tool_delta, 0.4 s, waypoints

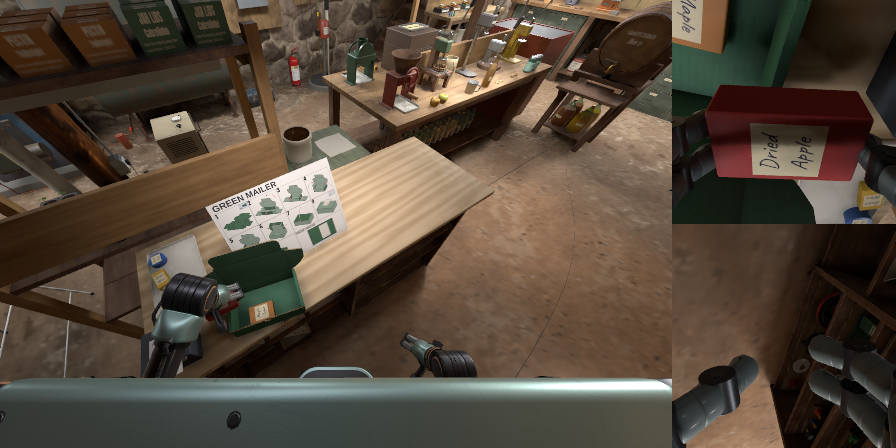R 248 804 110, -3 96 29, -77 -21 60, 30, tips 0 -24 146, 12 23 147, -12 23 147. L -326 638 201, -23 95 23, -83 -7 -55, 79, tips 0 50 146, 12 -46 146, -12 -46 146. Base. Head 0 53. Camera 1619, 0 80 60, 100 0 0

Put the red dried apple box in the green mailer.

R499499501500500500500t500500500i500499500m500499500 L511409506515506524485t500483499i500513499m500513499 B500500500
